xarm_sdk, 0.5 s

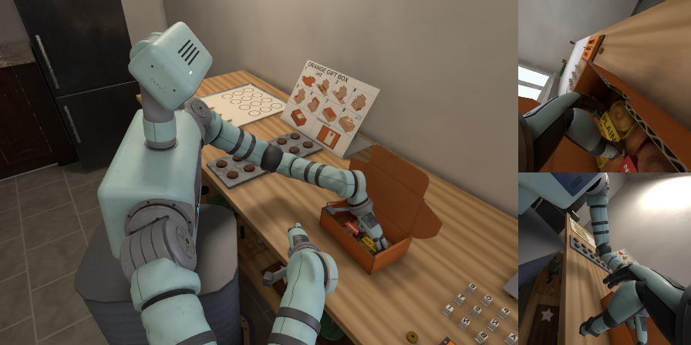R 316 -108 142, 3 37 -93, 8 92 37, 72, tips 13 -3 105, 17 81 106, 3 81 105. L 569 -5 17, 22 11 -97, -45 90 0, 53, tips 13 -5 105, 18 -70 105, 3 -71 105. Base. Camera 197 -600 757, 6 79 -61, 100 -8 0
right.set_servo_cartesian([315.7, -107.9, 142.1, 158.1, 0.0, 175.0])
right.set_gripper_position(755)
right.move_thumb(12.8, -2.7, 104.6)
right.move_index(17.4, 81.5, 105.7)
right.move_middle(3.3, 81.4, 105.3)
left.set_servo_cartesian([568.6, -5.1, 17.0, 179.9, 14.2, -153.6])
left.set_gripper_position(562)
left.move_thumb(12.6, -4.8, 104.7)
left.move_index(17.9, -70.5, 105.2)
left.move_middle(3.0, -70.9, 105.2)
base.move(0.0, 0.0, 0.0)

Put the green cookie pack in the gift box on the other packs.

right.set_servo_cartesian([315.9, -108.0, 142.0, 158.1, 0.0, 175.0])
right.set_gripper_position(752)
right.move_thumb(13.0, -2.8, 104.6)
right.move_index(17.1, 80.8, 105.4)
right.move_middle(3.3, 80.9, 105.7)
left.set_servo_cartesian([566.3, -3.6, 73.3, 179.9, 14.1, -153.5])
left.set_gripper_position(694)
left.move_thumb(12.6, -0.2, 104.7)
left.move_index(17.9, -78.0, 105.2)
left.move_middle(3.0, -78.4, 105.2)
base.move(-0.2, -0.2, 0.0)
